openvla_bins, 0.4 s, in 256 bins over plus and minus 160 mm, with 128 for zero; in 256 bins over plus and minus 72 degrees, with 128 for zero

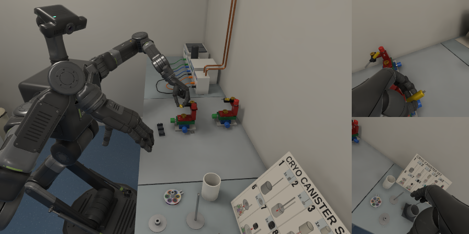R -130 68 579, -2 82 57, 100 0 4, 96, tips 15 -12 123, 21 106 124, 4 106 125, -13 107 122, -28 104 102. L 24 -63 1081, -4 98 19, -99 -2 -13, 10, tips 15 -35 124, 24 -59 126, 6 -60 125, -10 -43 56, -22 -42 51. Base. Camera 746, 2 -82 -57

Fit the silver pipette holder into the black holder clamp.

128 128 128 128 128 128 255 128 128 128 128 128 128 128 128 128 128 128 128 128 128 128 150 122 135 121 131 123 0 128 128 128 128 128 128 128 128 128 128 128 128 128 128 128 128 128 128
